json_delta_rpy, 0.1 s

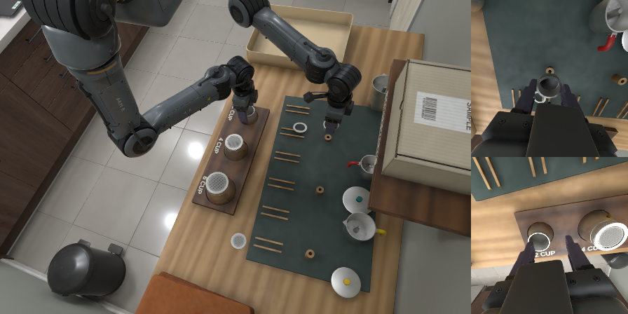R 177 15 102, 0 1 -100, 5 -100 -1, 63. L 474 32 117, 1 0 -100, 1 -100 0, 50. Base. Camera 454 -540 970, -26 38 -89, 93 34 -13

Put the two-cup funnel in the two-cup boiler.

{"right": {"position": {"x": 6.5, "y": -25.8, "z": 4.4}, "rotation": {"roll": 0.1, "pitch": 0.0, "yaw": 2.1}}, "left": {"position": {"x": -22.3, "y": 1.2, "z": 10.0}, "grip": 0.50}}
